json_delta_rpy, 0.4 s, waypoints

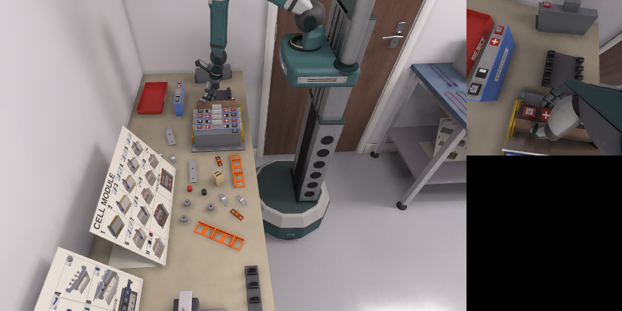R 488 -39 81, 42 51 -75, -25 -73 -64, 41, tips 15 20 125, 21 74 125, 4 76 126. Base. Camera 350 1109 936, 0 -67 -74, -100 0 -1

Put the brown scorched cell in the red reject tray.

{"arm": {"position": {"x": -12.0, "y": 6.1, "z": 0.0}, "rotation": {"roll": -0.8, "pitch": 5.0, "yaw": 15.6}, "grip": 0.41, "thumb": {"thumb_x": 0.2, "thumb_y": 0.0, "thumb_z": 0.2}, "index": {"index_x": 0.0, "index_y": 0.1, "index_z": 0.0}, "middle": {"middle_x": 0.0, "middle_y": -3.7, "middle_z": -0.9}}, "base": {"forward": -0.3, "left": 0.0, "turn_left": 0.0}}
